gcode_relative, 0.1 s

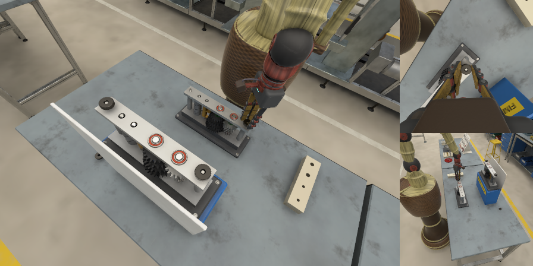R 427 131 180, 0 0 -100, 73 69 0, 27. Base. Camera 839 163 675, -46 -24 -86, -58 81 8

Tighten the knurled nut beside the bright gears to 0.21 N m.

G91 G1 X0.3 Y0.1 Z0.0 A0.0 B0.0 C-11.7 S0.1
